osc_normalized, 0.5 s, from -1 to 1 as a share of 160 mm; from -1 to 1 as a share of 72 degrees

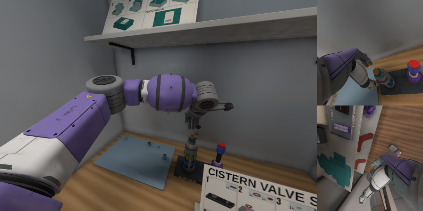R 140 -107 676, 11 99 -12, 17 -14 -98, 96, tips 15 -12 123, 21 106 124, 4 106 125, -13 107 122. L 597 162 1087, 0 0 -100, -84 -54 0, 57, tips 15 -11 125, 24 -83 126, 6 -83 126, -10 -40 66. Base. Head 35 20. Camera 159 53 1366, 77 54 -34, 57 -82 0

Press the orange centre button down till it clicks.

[0.000, 0.000, 0.000, 0.000, 0.000, 0.000, -1.00, 0.000, 0.000, 0.000, 0.000, 0.000, 0.000, 0.000, 0.000, 0.000, 0.000, 0.000, 0.000, -0.363, -0.101, 0.263, 0.000, 0.000, 0.000, -0.25, 0.000, 0.000, 0.000, 0.000, 0.000, 0.000, 0.000, 0.000, 0.000, 0.000, 0.000, 0.000, 0.000, 0.000, 0.000, 0.000, 0.000]
